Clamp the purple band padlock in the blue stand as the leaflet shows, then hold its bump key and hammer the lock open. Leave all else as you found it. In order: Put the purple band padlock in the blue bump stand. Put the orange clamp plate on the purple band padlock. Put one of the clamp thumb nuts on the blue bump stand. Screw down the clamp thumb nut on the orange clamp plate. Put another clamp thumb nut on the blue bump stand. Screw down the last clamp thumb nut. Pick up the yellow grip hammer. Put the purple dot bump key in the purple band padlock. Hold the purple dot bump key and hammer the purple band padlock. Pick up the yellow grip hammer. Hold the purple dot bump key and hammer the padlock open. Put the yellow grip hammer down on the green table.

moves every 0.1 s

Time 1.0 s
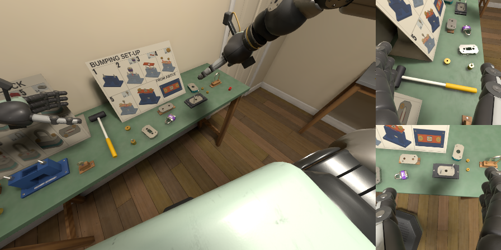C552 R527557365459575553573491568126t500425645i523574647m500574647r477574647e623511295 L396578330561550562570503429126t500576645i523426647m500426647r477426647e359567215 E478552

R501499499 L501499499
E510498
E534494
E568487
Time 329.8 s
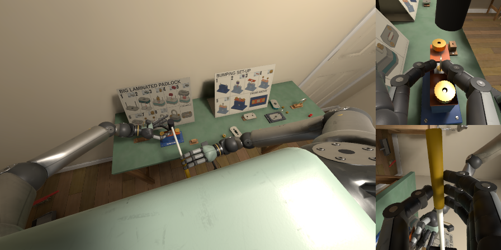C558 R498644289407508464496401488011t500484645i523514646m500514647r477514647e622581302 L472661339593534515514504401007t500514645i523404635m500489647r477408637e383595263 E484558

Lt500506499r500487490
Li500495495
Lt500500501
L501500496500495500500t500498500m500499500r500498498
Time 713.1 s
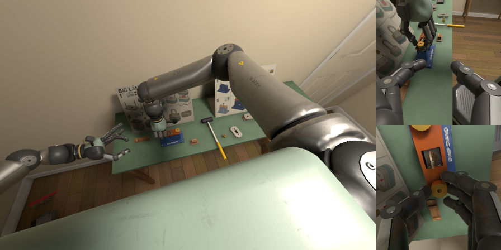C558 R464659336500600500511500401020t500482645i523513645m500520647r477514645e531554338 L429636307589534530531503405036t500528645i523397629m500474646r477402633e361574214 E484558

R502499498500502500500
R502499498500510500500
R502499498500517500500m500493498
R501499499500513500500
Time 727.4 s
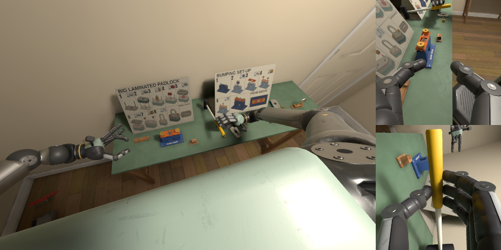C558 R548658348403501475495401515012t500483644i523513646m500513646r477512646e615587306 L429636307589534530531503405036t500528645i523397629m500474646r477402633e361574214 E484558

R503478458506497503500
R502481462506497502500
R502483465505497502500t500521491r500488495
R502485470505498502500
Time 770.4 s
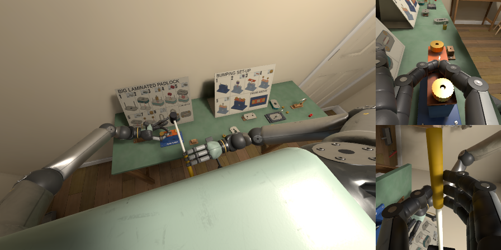C558 R501631290406513469496404473012t500483645i523514646m500513646r477512646e629571297 L471661337596524515515502401000t500508644i523416643m500495646r477417643e388605259 E484558

R466514492496500499500e477528520 L499500496500487500500
R487563505479500493500e470539519 L498499498500497500500
R511592514470500490500e469543511 L499499500500505500500
R521541508487500496500 L500499501500508500500
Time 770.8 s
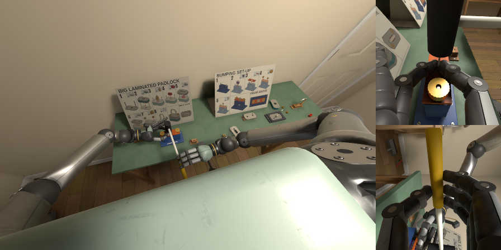C558 R495652291407513465488401497012t500483645i523512646m500513646r477514647e618586304 L472661337595524522522502402000t500508644i523416643m500495646r477417643e388607254 E484558

R523454498515500505500i500490496r500486494 L500499500500509500500
R517411492529500509500i500493497r500484493 L499499499501506500500
R489435487521500507500i500487495r500490496 L500500497501496500500
R464486487505500502500 L500500496500486500500
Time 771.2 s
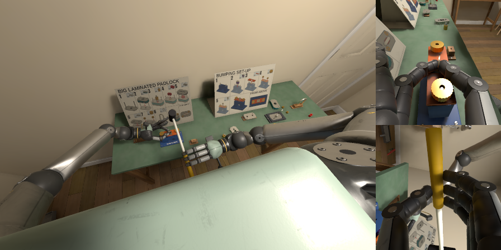C558 R499629289406513469496404471012t500483645i523514646m500513646r477512646e628572298 L471661338596524518517503402000t500508644i523416643m500495646r477417643e388606258 E484558

R474540499487500496500e472535521 L499499497499491500500
R500582511473500491500 L499499499500501500500
R518576513476500491500 L500499501500507500500
R523498503501500500500 L500499500500509500500
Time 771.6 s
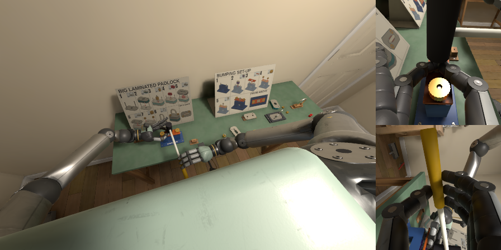C558 R496654291407512465488401498012t500483645i523511645m500513646r477516647e618587303 L472661337595524521521502402000t500508644i523416643m500495646r477417643e388607255 E484558

R524425496525501508500i500492497r500484494 L500499499500509500500
R505418489527501509500 L500499498500502500500
R472459485i500487495r500490496 L500500496500489500500
R465513492496499499500e476528521 L499499496500487500500
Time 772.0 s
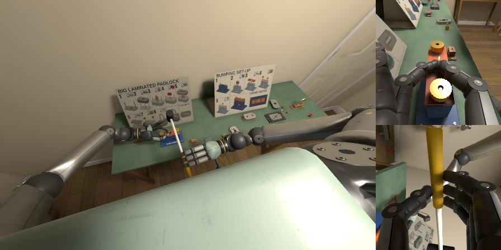C558 R496629288406513469496405471012t500483645i523514646m500513646r477512646e627573299 L471661337595524521521503402000t500507644i523416643m500494646r477417643e387607255 E484558

R488564505479499493500e470538520 L498499498500497500500
R511593514470500490500e469542512 L499499500500505500500
R521540508487500496500 L500499501500508500500
R523454499515500505500i500491496r500486494 L500499500500508500500
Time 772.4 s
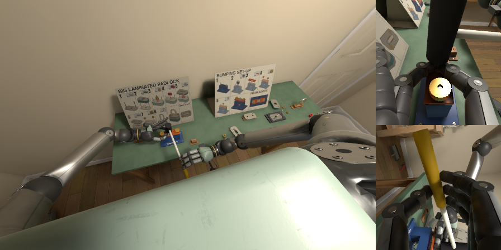C558 R497653291407512465489401497012t500483645i523511645m500513646r477516647e618586303 L472661337595523519519502402000t500508644i523416643m500495646r477417643e389607256 E484558

R519416493527501508500i500493497r500484493 L499499499500508500500
R501463491512501503500i500487495r500490496 L500499499500508500500
R483524493492500497500 L500499500500507500500
R483533498489499497500 L499499501500505500500
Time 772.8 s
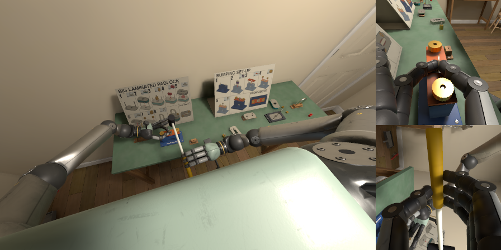C558 R499639290406513468492402482012t500483645i523514646m500513646r477513646e625577301 L471661338597523508508503400000t500508644i523416643m500494646r477417643e391603266 E484558

R492513499
R499501498
hold
hold
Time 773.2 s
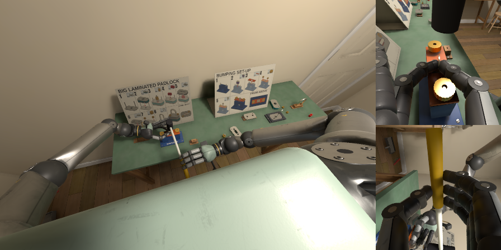C558 R497643289407513466491401486012t500483645i523514646m500513646r477512646e623580301 L471661338597524507507503400000t500508644i523416643m500495646r477417643e391602267 E484558

L499499500
L499499501
hold
hold
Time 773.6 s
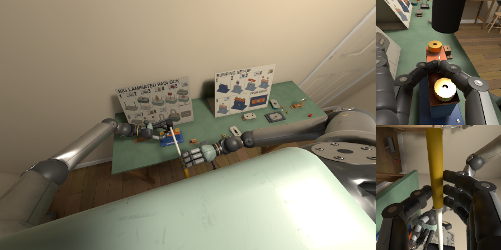C558 R497643289407513466491401486012t500483645i523514646m500513646r477512646e623580301 L472661338597524507506502400000t500508644i523416643m500495646r477417643e392602267 E484558

L499499501
L498499502
hold
hold
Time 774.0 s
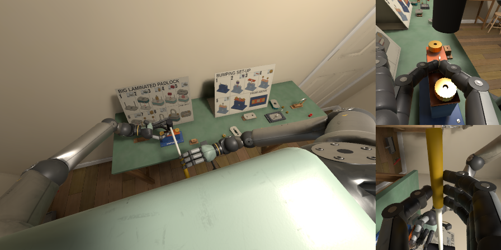C558 R497643289407513466491401486012t500483645i523514646m500513646r477512646e623580302 L471661338597524507506502400000t500509644i523416643m500495646r477417643e392602268 E484558

R500476497509501502500
R499449496519502504500
R488424497527501507500
R479420498527500509500e510473498
